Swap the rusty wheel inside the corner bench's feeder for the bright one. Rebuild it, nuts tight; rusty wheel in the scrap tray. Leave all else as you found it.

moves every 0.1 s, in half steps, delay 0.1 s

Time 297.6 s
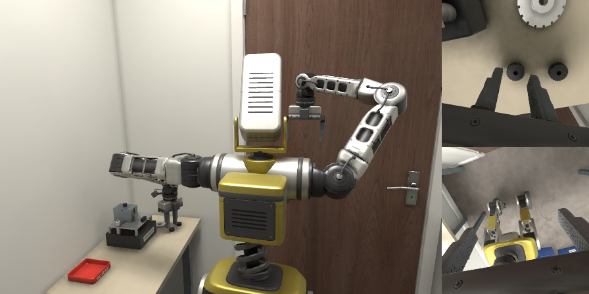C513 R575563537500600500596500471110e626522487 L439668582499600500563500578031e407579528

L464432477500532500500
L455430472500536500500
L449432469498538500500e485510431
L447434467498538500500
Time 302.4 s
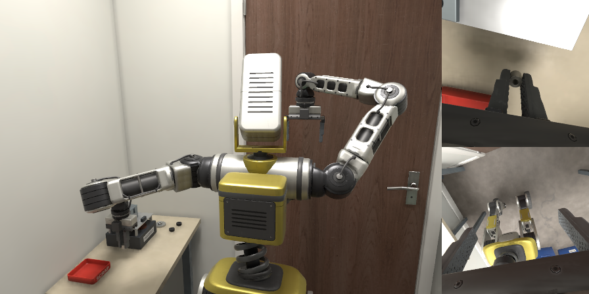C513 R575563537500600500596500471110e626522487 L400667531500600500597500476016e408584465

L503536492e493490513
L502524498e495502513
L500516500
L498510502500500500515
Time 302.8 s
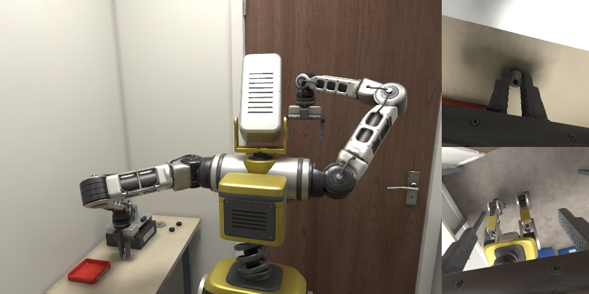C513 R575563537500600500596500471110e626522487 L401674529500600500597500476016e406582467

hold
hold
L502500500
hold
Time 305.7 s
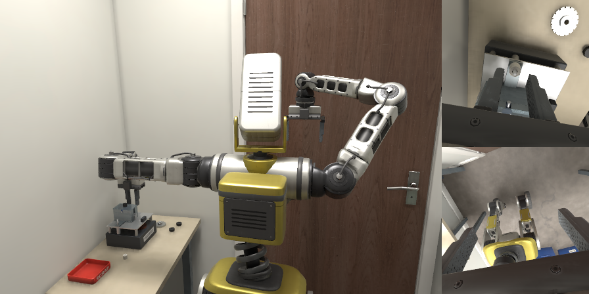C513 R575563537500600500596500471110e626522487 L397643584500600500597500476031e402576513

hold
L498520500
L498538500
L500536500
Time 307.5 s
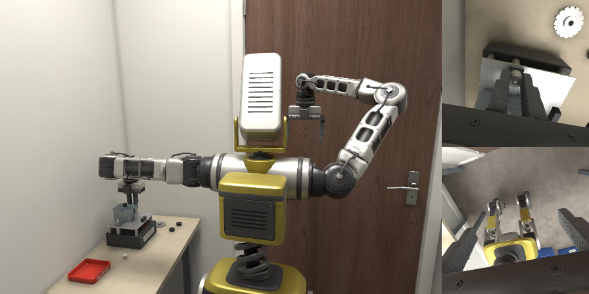C513 R575563537500600500596500471110e626522487 L396647584500600500597500476016e402576514

L492444483e493502475
L483438466e490500461
L474440442e491500445
L467448427e493502430
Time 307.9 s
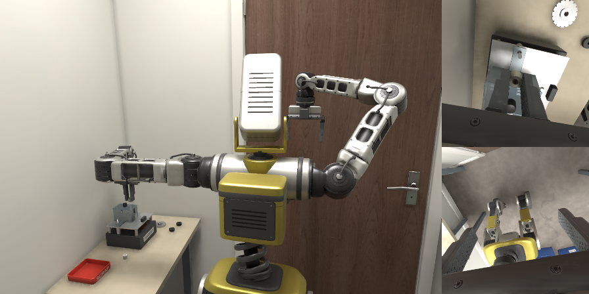C513 R575563537500600500596500471110e626522487 L394634579500600500597500476016e401576508

L461472413e496502422
L459500410e502502417
L459530412e504502423
Re500500500 L462554419e509504433
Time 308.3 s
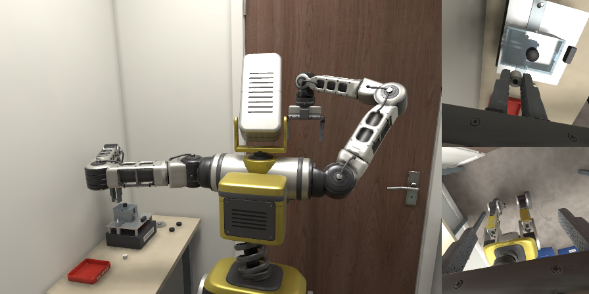C513 R575563537500600500596500471110e626522487 L385630560500600501597500476016e401577491

L467570431e511506447
L472580438e510510457
Re498502500 L477588446e507516469
L479592454e506520481
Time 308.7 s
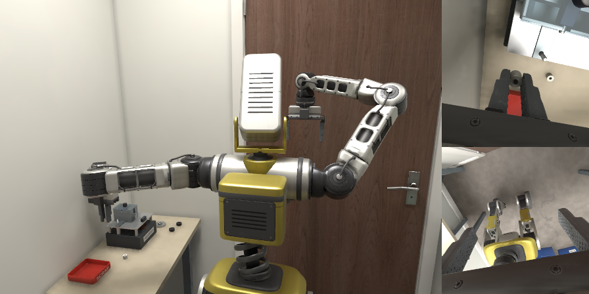C513 R575563537500600500596500471110e626522487 L378649543500600500597500476016e403579477

L482592462e503518492
L485590467e500522502
L487576475e500524504
L492558485
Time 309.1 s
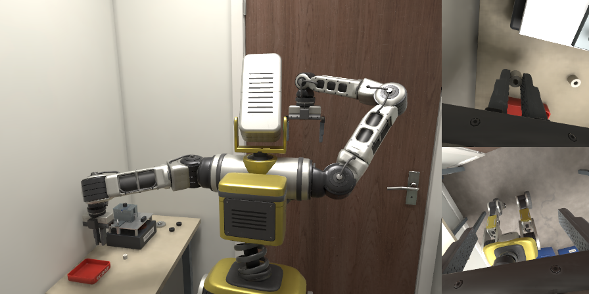C513 R575563537500600500596500471110e626522487 L374668536500600500597500476016e403584477

L495540490
L500526498
L500516500
L500510500500500500515
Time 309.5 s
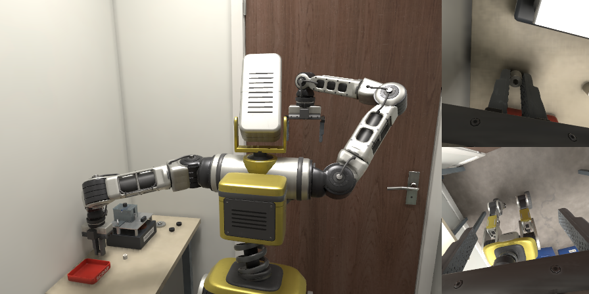C513 R575563537500600500596500471110e626522487 L374675535500600500597500476016e403586478

hold
hold
hold
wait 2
L500494500
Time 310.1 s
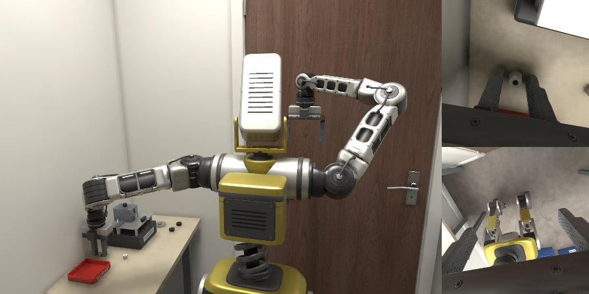C513 R575563537500600500596500471110e626522487 L374675535500600500597500476031e403586478

L500486500
L500476500
L502466500
L502450504492500501500e501484494
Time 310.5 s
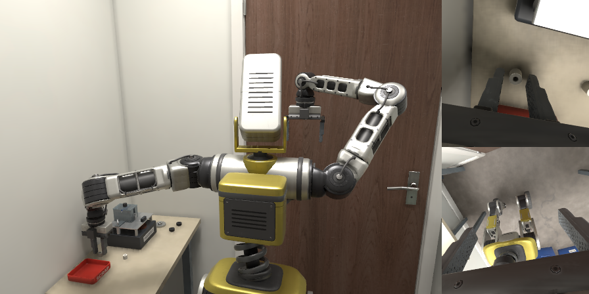C513 R575563537500600500596500471110e626522487 L374671535500600500597500476031e403584477

L505432512486500503500e495478511
L510418523482500504500e492470523
L517410532478500504540e490470537
L520410544477500506540e487476556
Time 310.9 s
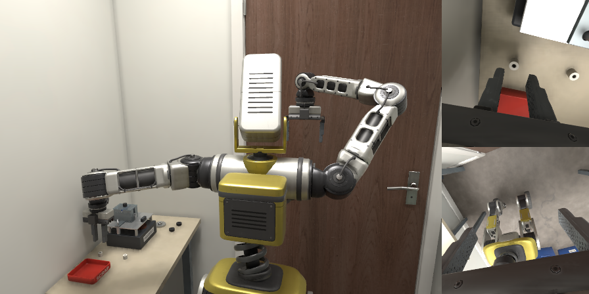C513 R575563537500600500596500471110e626522487 L375658537498600492597500476031e402580479

L525416552477500506540e489484567
Re502498500 L530424561476500504529e492490581
L533432569476500504500e499496595
L536444577477500506500
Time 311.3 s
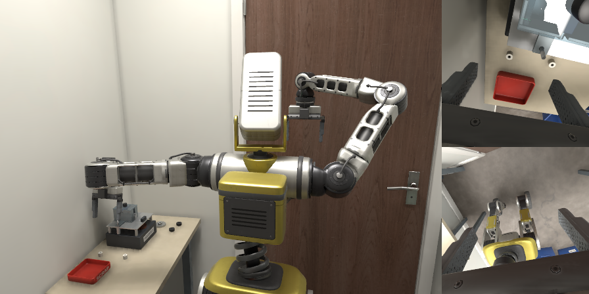C513 R575563537500600500596500471110e626522487 L381637550494596473597500476100e400576498

L538456583479500506500
L541474586479500506500
L541494586477500506500
L538522575478502504500
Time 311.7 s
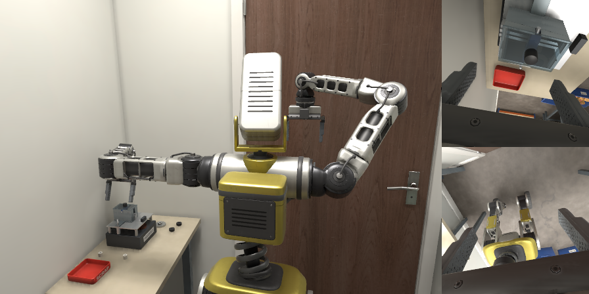C513 R575563537500600500596500471110e626522487 L390629569489590457597500476100e406577524

L530544559480502504500
L516548537486500505500
L508540517492500503500
L502522504496500502500
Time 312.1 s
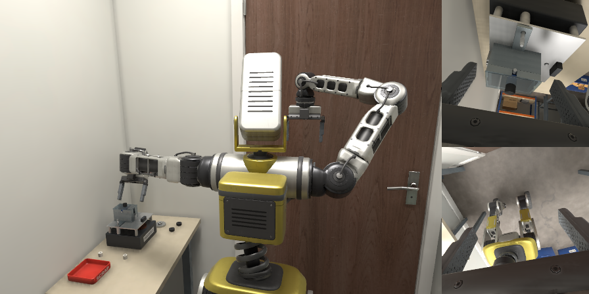C513 R575563537500600500596500471110e626522487 L395637579487583446597500476100e414580538

L500506502
hold
hold
L497516490
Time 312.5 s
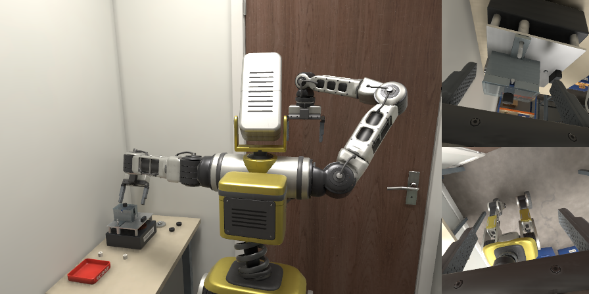C513 R575563537500600500596500471110e626522487 L396639580486582444597500476100e415581541

L494532479
L491538475500500498500
L493534475
L496526482
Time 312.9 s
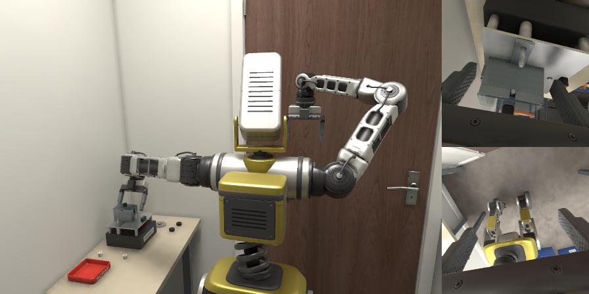C513 R575563537500600500596500471110e626522487 L394647575486582444597499476100e413582537

L497518488
L499510494
hold
hold
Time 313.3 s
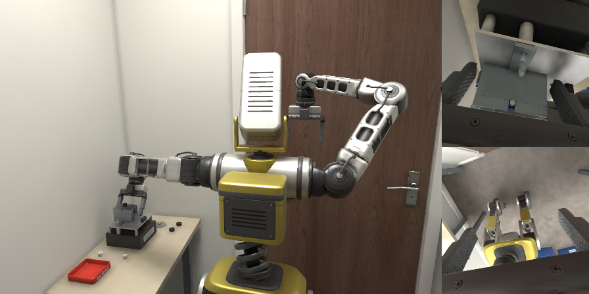C513 R575563537500600500596500471110e626522487 L394649573486582444597499476100e412583536

L500500500500500500460
L500500500500500500460
L500500500500500500460
L500500500500500500490
L500500500500500500490
L500500500500500500490
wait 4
L500488500
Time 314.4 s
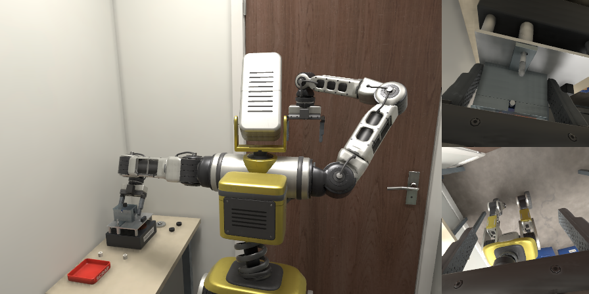C513 R575563537500600500596500471110e626522487 L394649573486582444597500476084e412583536

L500474500
L500456500
L502444496500498502500
L510448479502488502500
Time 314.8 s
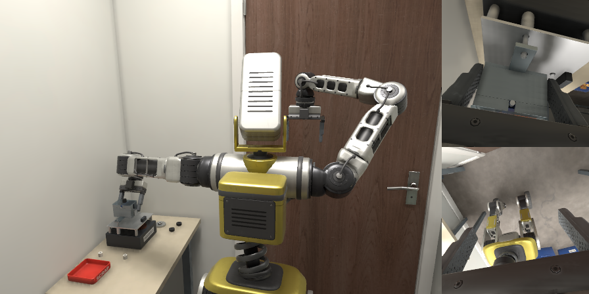C513 R575563537500600500596500471110e626522487 L394641573486582445597500476084e410580533

L520458456504478500500
L528474437506472499500
L535488428508468499500
L538500422506466499500e471488414
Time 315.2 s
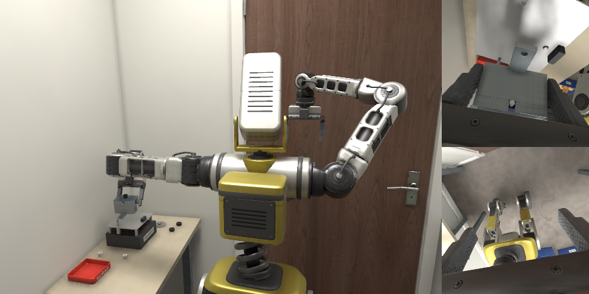C513 R575563537500600500596500471110e626522487 L400635561497585448600501496084e404576518

L538508422504466500500e480492418
L537516424502464498500
L537522426502464496500
L535530426500466498500
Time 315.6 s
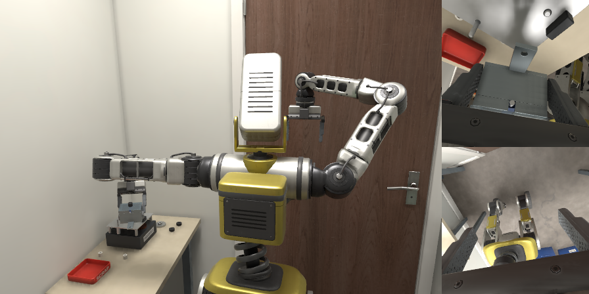C513 R575563537500600500596500471110e626522487 L407638546509587451598500519084e401575505

L533536430500466498500
L532542435498466496500
L532548439498466496500e505496449
L529556445496466496500e504502461
